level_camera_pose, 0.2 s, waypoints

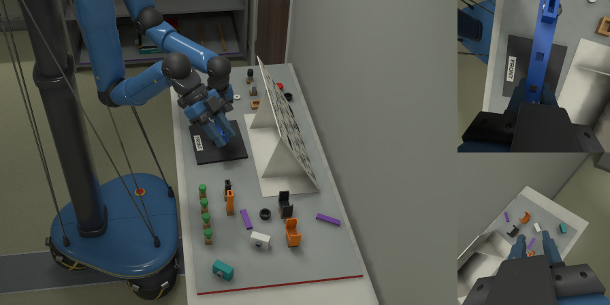R -6 969 1057, 55 73 -39, -58 0 -82, 33. L -35 1198 1430, -4 98 20, 98 0 20, 30. Base. Camera 1348, 0 70 72, 100 0 0
R498742514555573461442500418033 L491799607496598520598500520030 B500500500

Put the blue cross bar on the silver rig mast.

R499742514 L491799607496598519598500520018
